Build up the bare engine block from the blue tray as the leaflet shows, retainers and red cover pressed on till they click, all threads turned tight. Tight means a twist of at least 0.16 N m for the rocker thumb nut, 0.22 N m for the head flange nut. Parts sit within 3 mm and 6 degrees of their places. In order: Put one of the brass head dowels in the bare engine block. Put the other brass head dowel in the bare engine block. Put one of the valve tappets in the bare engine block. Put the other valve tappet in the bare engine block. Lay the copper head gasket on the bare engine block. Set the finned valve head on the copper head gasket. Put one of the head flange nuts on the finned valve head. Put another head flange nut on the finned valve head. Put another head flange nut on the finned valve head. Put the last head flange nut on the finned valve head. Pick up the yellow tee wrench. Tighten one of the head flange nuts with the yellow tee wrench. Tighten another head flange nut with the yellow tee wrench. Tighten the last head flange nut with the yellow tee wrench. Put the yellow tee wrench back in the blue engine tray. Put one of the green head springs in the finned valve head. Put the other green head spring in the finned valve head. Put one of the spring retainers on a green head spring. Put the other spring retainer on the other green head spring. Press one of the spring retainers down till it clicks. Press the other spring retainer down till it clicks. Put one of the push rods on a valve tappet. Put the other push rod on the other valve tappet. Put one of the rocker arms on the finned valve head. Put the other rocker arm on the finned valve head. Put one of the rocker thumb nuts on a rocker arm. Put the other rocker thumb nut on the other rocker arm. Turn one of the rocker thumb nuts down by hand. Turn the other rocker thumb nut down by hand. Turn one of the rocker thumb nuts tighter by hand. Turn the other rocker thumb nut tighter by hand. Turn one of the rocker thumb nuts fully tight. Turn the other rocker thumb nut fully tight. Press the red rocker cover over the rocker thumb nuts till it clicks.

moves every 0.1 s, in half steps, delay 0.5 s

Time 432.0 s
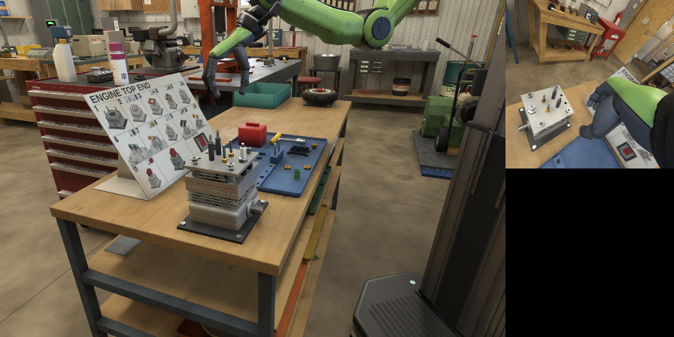C525 R488537437507599492402505480040t515521624i521576625m504576625r488579622e575502469

R553578542501514491500t500507499i500496500m500498500
R543564535500512494500t499494502i500503501m500500501
R531548524501508496500t500495501
R516526512
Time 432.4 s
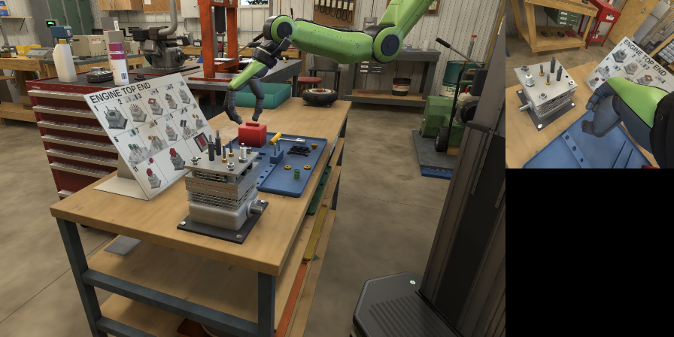C525 R500558448514598489401513493026t515528623i521568625m504571625r488570622e587514477

hold
hold
hold
hold
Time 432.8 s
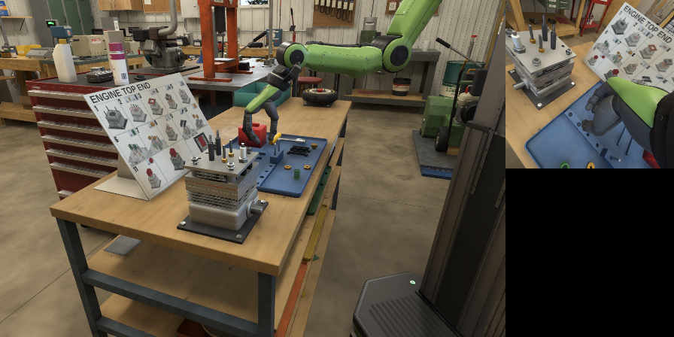C525 R510572455518598487402519502027t515527624i521568625m504570625r488570622e596519482

hold
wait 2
B500500498
B500500490
B500500477
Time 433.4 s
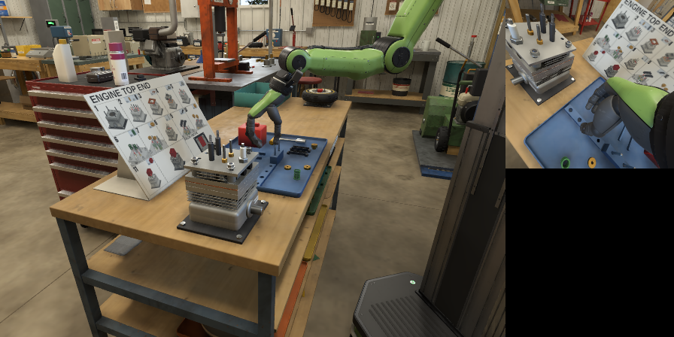C525 R510573455518598488402519502030t515524624i521569625m504570626r488570622e596519482

R499500503500502500500 B500500464
B500500453
B500500444
B500500436
R502498499 B500500429
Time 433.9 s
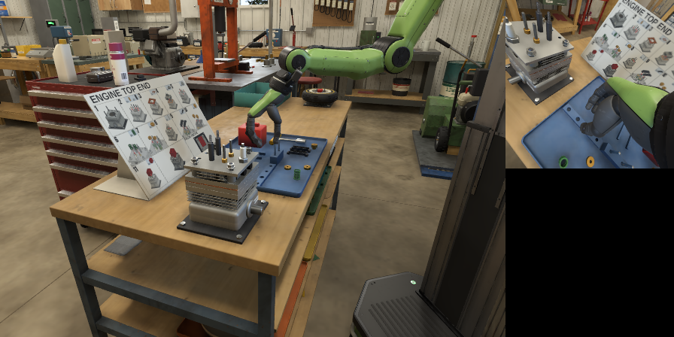C525 R510573458518598487402519504030t515524625i521569625m504570626r488570622e596519483

B500500424
R501500502 B500500422
B500500422
B500500423
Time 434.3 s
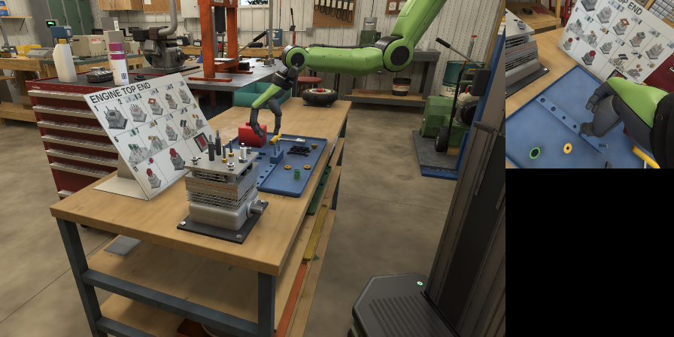C525 R513573484516597484404519521030t515524625i521569625m504570626r488570622e603519494

B500500425
B500500430
B500500438
B500500447
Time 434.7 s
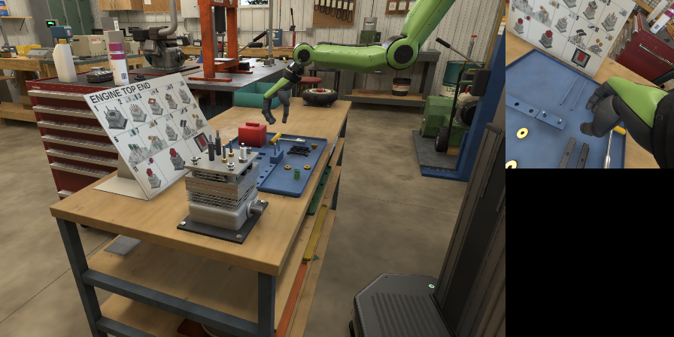C525 R524573517512597481412519543030t515524625i521569625m504570626r488570622e614519506

R499500498 B500500456
B500500468
B500500480
B501500492
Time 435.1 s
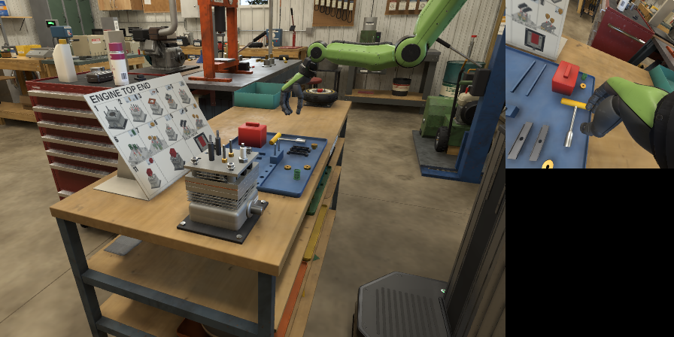C525 R541573544507597479422519560030t515524625i521569625m504570626r488570622e626519514

R497500499 B510500499
B525500501
B538500501
R489506506499500498500 B543500500
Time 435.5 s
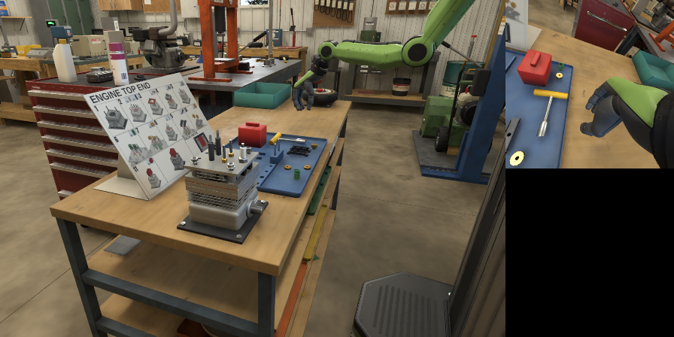C525 R550573555505597478429519568030t515524625i521569625m504570626r488570622e632519518

B539500500
R502500499 B525500500
B509500505
B500500518
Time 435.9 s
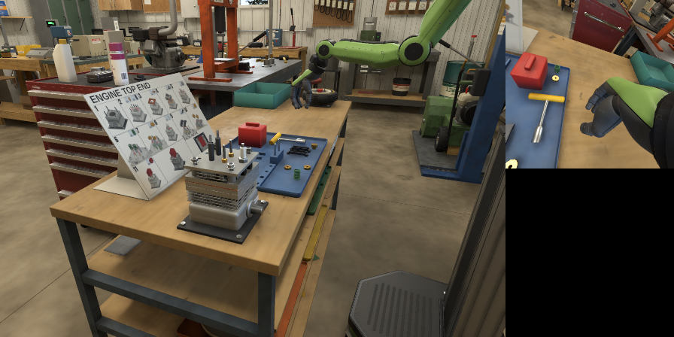C525 R543572559505598478429518568030t515524625i521569625m504570626r488570622e624519522

R508492493 B498500535
R497500497 B499500547
B500500547
B501500536
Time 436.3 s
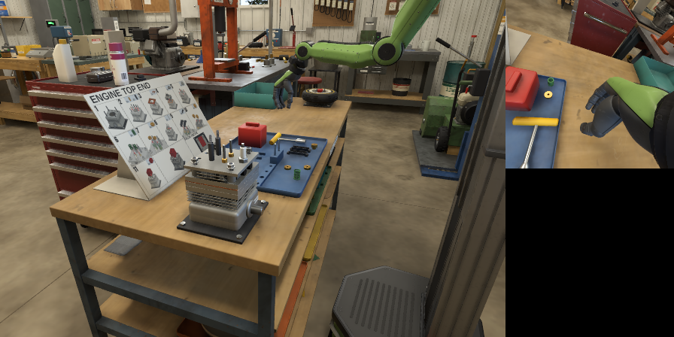C525 R531574565506597478429520568030t515524625i521569625m504570626r488570622e614519527

B500500518
R507496502
hold
hold
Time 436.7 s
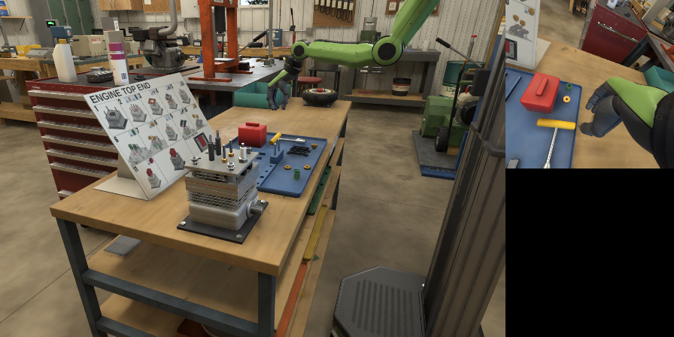C525 R522573552507597479422519560030t515524625i521569625m504570626r488570622e609519524

hold
hold
hold
hold
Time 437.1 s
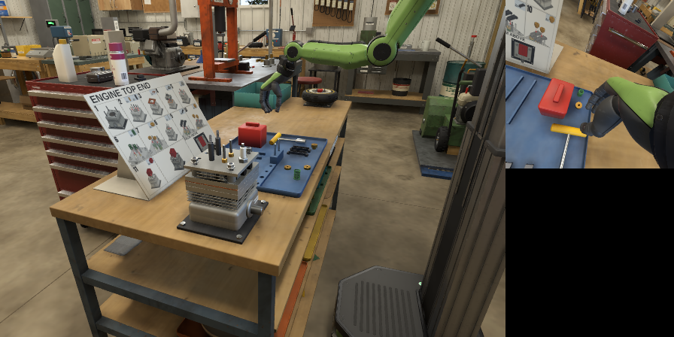C525 R518572546508597479419519556030t515524625i521569625m504570626r488570622e604519522

hold
hold
R493522498500498500500
R489542493500496500500
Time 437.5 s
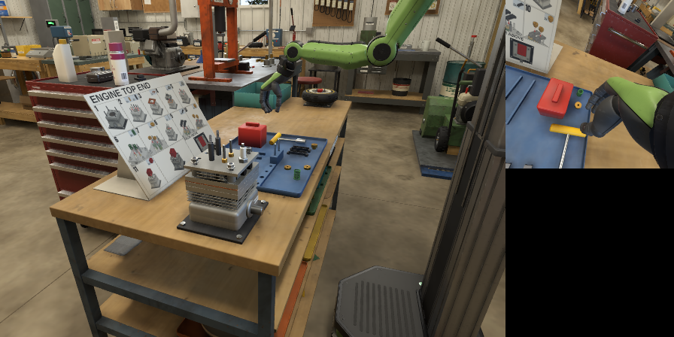C525 R518573546509597479419519556030t515524625i521569625m504570626r488570622e605519522

R489548491500496500500
R491540492500496500500
R497524497
R500508500
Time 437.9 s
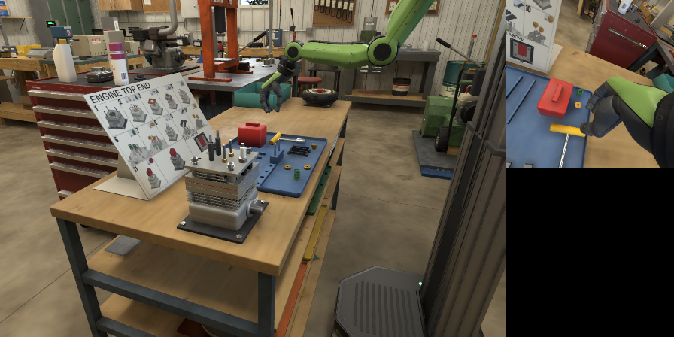C525 R518574546509597479419519556030t515524625i521569625m504570626r488570622e604519522

hold
R502500499
hold
hold
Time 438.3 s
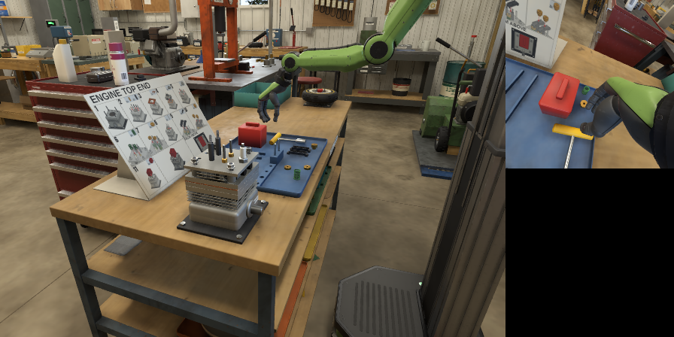C525 R516582545510597479418520553030t515524625i521569625m504570626r488570622e601518521

R494518494500496500500
R486536488500494500500
R483542487500492500500
R486538488500494500500
R490530488501494502500
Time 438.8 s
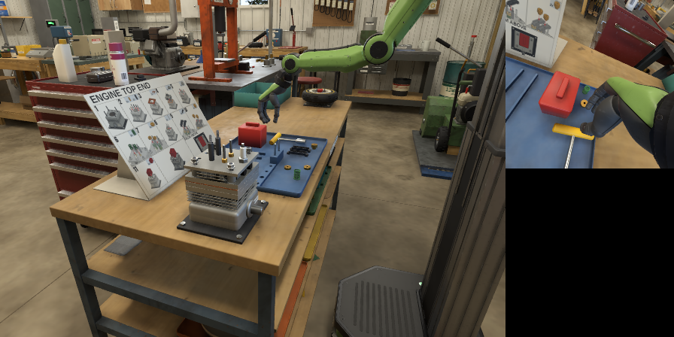C525 R516583545509597479418519553030t515524625i521569625m504570626r488570622e601518521

R492522488
R493514485500494500500
R492504482500494500500
R492500482500492500500
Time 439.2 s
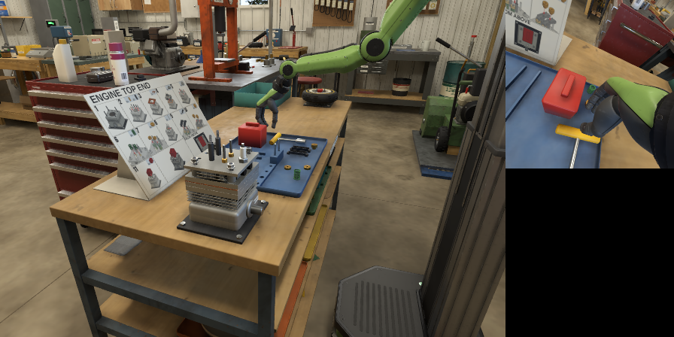C525 R513590542511597480416520550030t515524625i521569625m504570626r488570622e596515521

R493500479500492500500
R491500480500494500500
R494500481500494500500i501500500
R502496493500498500500
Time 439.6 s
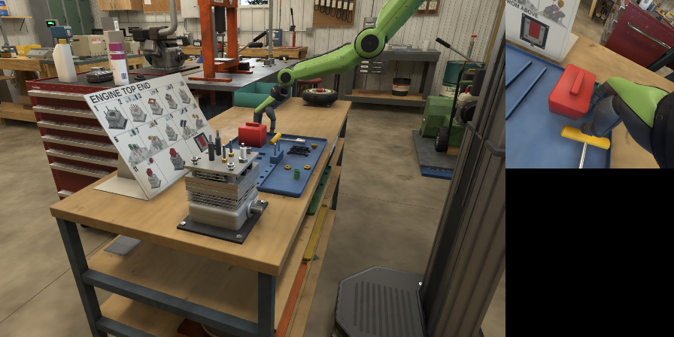C525 R512594540511597480413519546030t515524625i521569625m504570626r488570622e593513521

R513494506501502502500
R518494511506498504500
R522496503509492508500
R523494499512488511500
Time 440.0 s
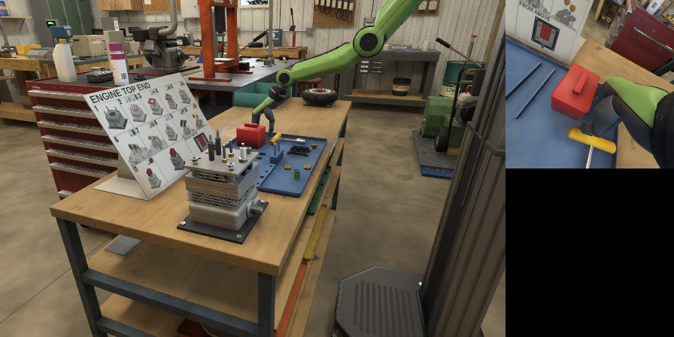C525 R510594536512597481412519543030t515524625i521569625m504570626r488570622e592512520

R524494497514486512500
R524492497514484512500
R524488497514486510500
R524486497514488510500
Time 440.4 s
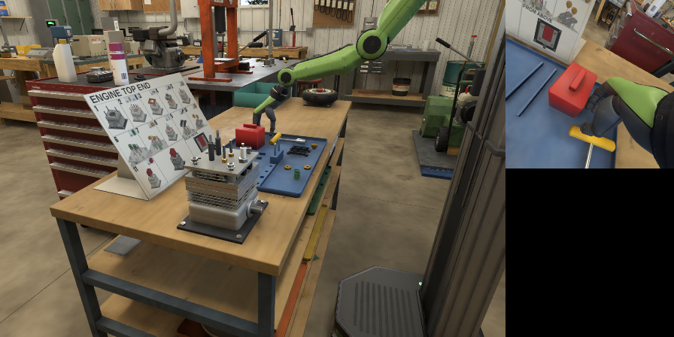C525 R512593536510598483411517542030t515524625i521569625m504570626r488570622e595515519

R522488497511490509500
R514494498
R504498499503498501500
hold
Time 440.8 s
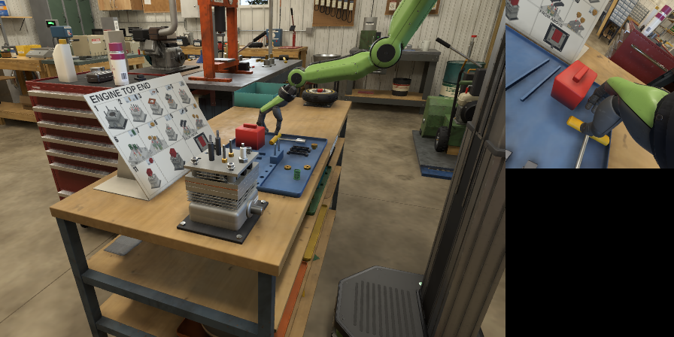C525 R517591537502600494405504532030t515524625i521569625m504570626r488570622e609522514

hold
hold
hold
R500512500
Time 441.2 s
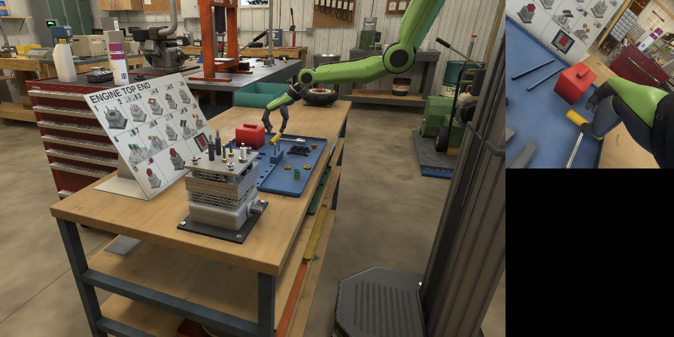C525 R521589536497600500404497527030t515524625i521569625m504570626r488570622e614524512

R500526500
R500534500
R500534500
R500530500500502500500
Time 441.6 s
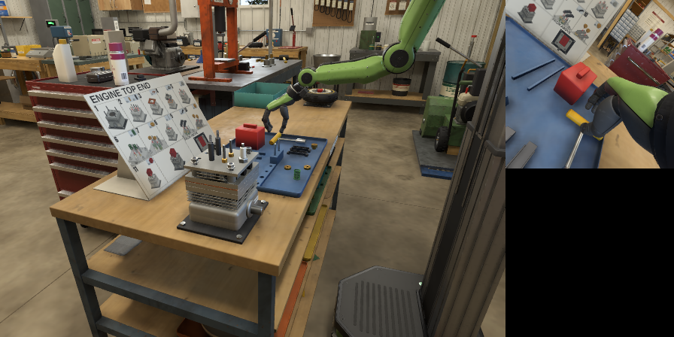C525 R521589536497600501404497526030t515524625i521569625m504570626r488570622e614524512

R500524500
R500512500
R502504499500500500500
hold
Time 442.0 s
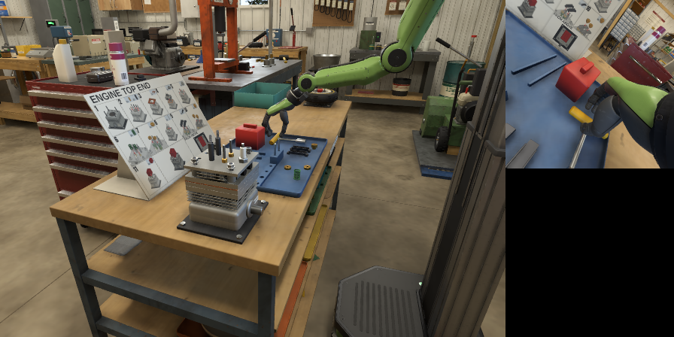C525 R521596536498600501404498526030t515524625i521569625m504570626r488570622e612523513

hold
R500500500t500505500i500496500m500495500r500495500
Ri500490500m500489500
Rt500505500i500493500m500494500r500494500
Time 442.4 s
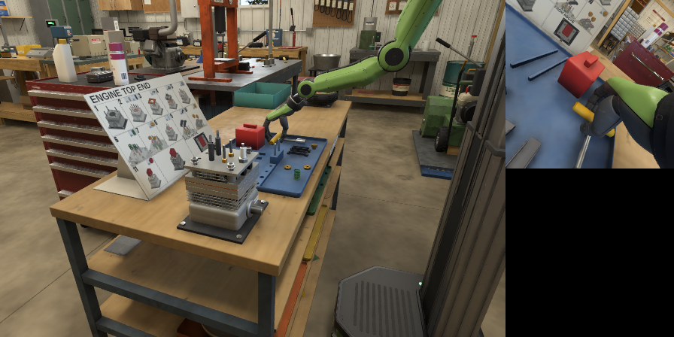C525 R521599536497600500404497527030t515524625i521569625m504570626r488570622e611523514

Rt500505500i499503500m500494500r500494500
Rt500502500m500501500r500495500
Rt501510497i499492498m500495498r500493500
Rt502521492i499482495m501491496
Rt503529488i499479493m501488495r501494498
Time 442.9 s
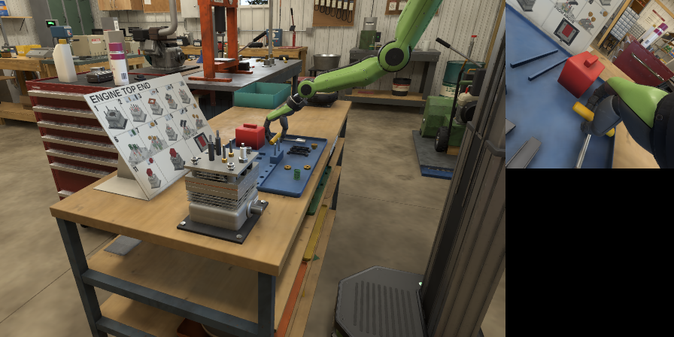C525 R521599536497600501404497527023t515528625i522566626m504565626r488566622e611523514

Rt503529488i500483494r501493497
hold
Rr500495498
hold
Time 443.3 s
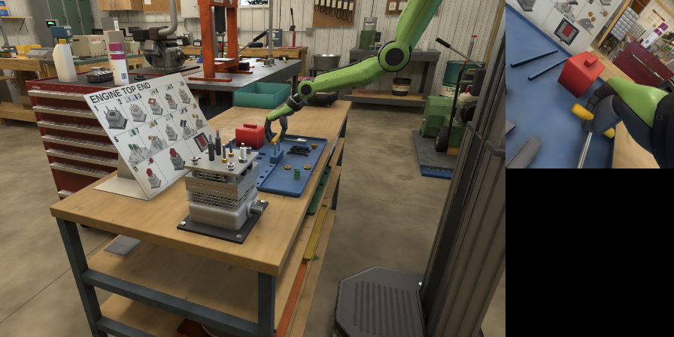C525 R521599536498600501404497527016t515531624i521563625m504562626r487560623e611523514

Rt501528488m500491496
Rt501526489i499484495
Rt501525490i499485495
Rm500492497
